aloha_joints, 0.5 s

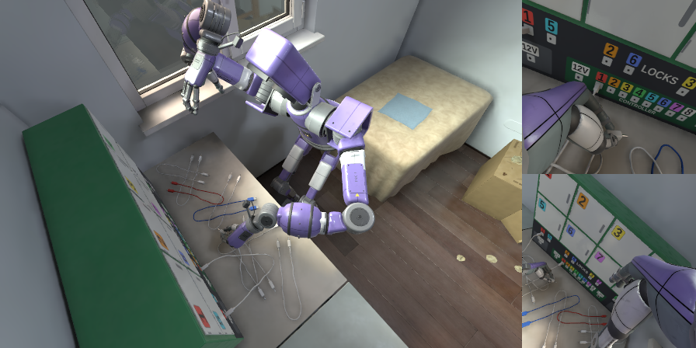R joints 169 42 -69 100 -78 115 -118, 391 -154 489, 0 0 -100, 100 0 0, 96, tips 15 -12 123, 21 106 124, 4 106 125, -13 107 122. L joints 102 44 -83 105 41 -41 112, 606 25 75, 12 -75 -65, -96 -26 13, 0, tips 13 -37 124, 16 -58 126, 7 -45 63, -10 -43 56. Torso joints 342. Base. Camera 717 407 1006, -36 -41 -84, -66 75 -7
[1.789, 0.769, -1.449, 1.829, 0.719, -0.723, 1.955, 0.00, 0.013, -0.037, 0.124, 0.016, -0.058, 0.126, 0.007, -0.045, 0.063, -0.010, -0.043, 0.056, 2.944, 0.738, -1.208, 1.744, -1.354, 2.010, -2.065, 1.00, 0.015, -0.012, 0.123, 0.021, 0.106, 0.124, 0.004, 0.106, 0.125, -0.013, 0.107, 0.122, 0.342, 0.000, 0.000, 0.000]

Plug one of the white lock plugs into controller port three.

[1.757, 0.595, -1.372, 1.812, 0.486, -1.123, 2.358, 0.00, 0.019, -0.070, 0.108, 0.023, -0.025, 0.108, 0.007, -0.046, 0.063, -0.010, -0.043, 0.056, 2.946, 0.736, -1.207, 1.740, -1.354, 2.012, -2.066, 1.00, 0.015, -0.012, 0.123, 0.021, 0.106, 0.124, 0.004, 0.106, 0.125, -0.013, 0.107, 0.122, 0.341, 0.000, 0.000, 0.000]
